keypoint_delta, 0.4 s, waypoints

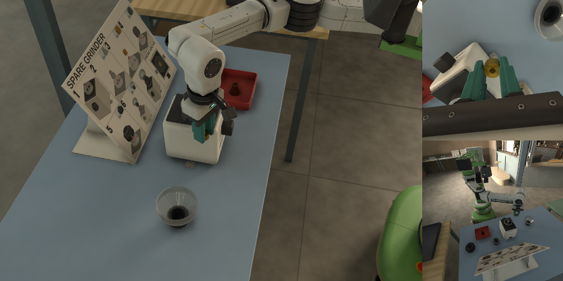R -19 799 723, 0 100 0, -62 0 -78, 24. Camera 981, 0 75 66, 100 0 0

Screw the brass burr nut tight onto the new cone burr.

R482446579478500496520500500
